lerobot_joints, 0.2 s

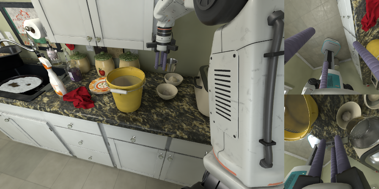R joints 159 1 -27 86 35 -89 -40, 574 -440 277, -1 0 -100, 62 -78 -1, 29. L joints 146 9 16 54 23 -116 81, 689 248 366, 0 0 -100, 57 -82 0, 116. Torso joints 712. Camera 128 -46 571, 65 -41 -64, -53 -85 0
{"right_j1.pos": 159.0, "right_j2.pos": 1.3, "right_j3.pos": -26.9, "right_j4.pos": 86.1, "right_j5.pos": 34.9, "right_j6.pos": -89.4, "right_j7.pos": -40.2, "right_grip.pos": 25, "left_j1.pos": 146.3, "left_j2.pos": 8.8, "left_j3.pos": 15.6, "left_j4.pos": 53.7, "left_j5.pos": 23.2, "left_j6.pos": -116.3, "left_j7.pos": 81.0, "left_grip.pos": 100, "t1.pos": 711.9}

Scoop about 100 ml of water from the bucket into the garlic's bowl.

{"right_j1.pos": 158.6, "right_j2.pos": -0.2, "right_j3.pos": -24.9, "right_j4.pos": 84.3, "right_j5.pos": 40.3, "right_j6.pos": -91.7, "right_j7.pos": -30.2, "right_grip.pos": 0, "left_j1.pos": 146.3, "left_j2.pos": 8.8, "left_j3.pos": 15.6, "left_j4.pos": 53.6, "left_j5.pos": 23.2, "left_j6.pos": -116.3, "left_j7.pos": 80.9, "left_grip.pos": 100, "t1.pos": 711.9}
